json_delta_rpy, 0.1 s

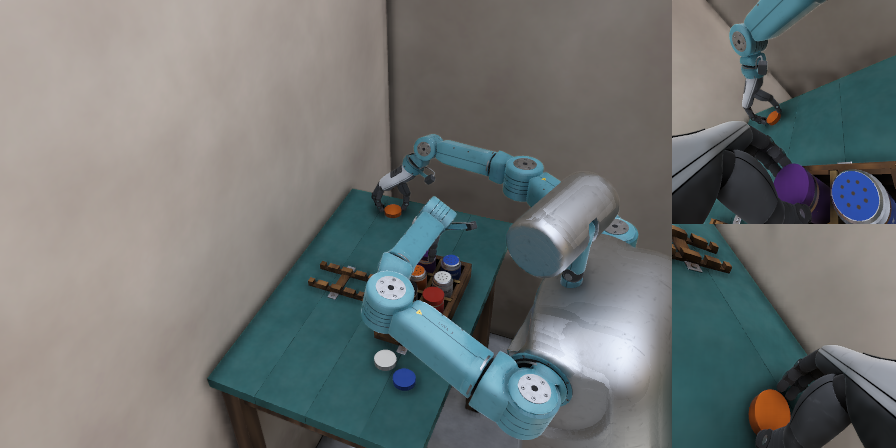R 734 -349 873, 0 0 -100, 86 50 0, 49, tips 15 15 124, 21 79 126, 4 79 125. L 515 -156 946, 1 -2 -100, -74 67 -2, 44, tips 15 -17 124, 21 -76 125, 4 -76 125. Base. Camera -55 914 2004, 49 -61 -62, -82 -57 -8

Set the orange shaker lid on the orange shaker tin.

{"right": {"position": {"x": 0.7, "y": -0.2, "z": -0.5}, "grip": 0.43, "thumb": {"thumb_x": 0.0, "thumb_y": 1.7, "thumb_z": 0.0}, "index": {"index_x": 0.0, "index_y": -2.1, "index_z": 0.0}, "middle": {"middle_x": 0.0, "middle_y": -3.4, "middle_z": 0.0}}, "left": {"position": {"x": 0.2, "y": 0.1, "z": -1.2}, "grip": 0.31}}
